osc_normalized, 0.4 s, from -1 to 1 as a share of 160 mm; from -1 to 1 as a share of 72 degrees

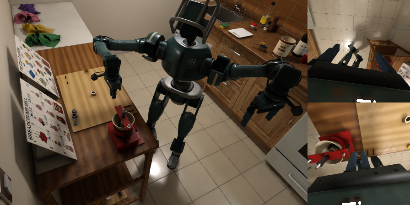R 464 -223 236, -1 0 -100, -54 -84 1, 14. L 438 432 433, 0 1 -100, 72 -69 0, 110. Base. Camera 1095 266 989, -66 -27 -71, -47 88 10

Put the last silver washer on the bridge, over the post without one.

[0.140, 0.266, -0.038, 0.000, -0.002, -0.023, 1.00, 0.000, 0.000, 0.000, 0.000, 0.000, 0.000, -1.00, 0.000, 0.000, 0.000]
